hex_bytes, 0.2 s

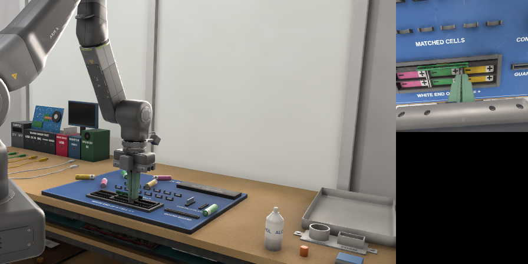R -165 326 1045, 0 100 0, 88 0 -48, 1. Base. Camera 368, 1 14 99, 100 -5 0

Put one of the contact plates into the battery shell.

8037FB814800800800FFE800800800
